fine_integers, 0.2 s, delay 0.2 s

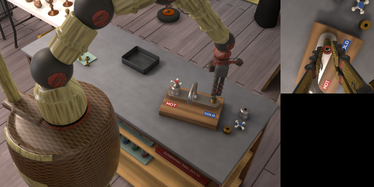R 615 -349 143, 1 -1 -100, -82 -57 0, 22. Base. Camera -399 -636 1178, 57 40 -72, 54 -84 -4
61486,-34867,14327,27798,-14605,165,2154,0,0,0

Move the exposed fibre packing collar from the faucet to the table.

63775,-39905,14888,26171,-17387,54,1588,-7,-2,0
